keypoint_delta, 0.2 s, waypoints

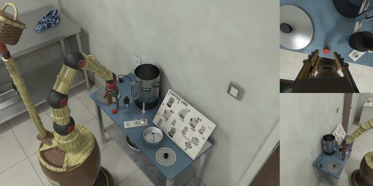R -199 1464 1290, 1 100 0, 81 -1 -58, 56. Base. Camera 1557, 0 72 69, 100 0 0

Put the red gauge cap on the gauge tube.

R501520501498500498498500498 B501500500
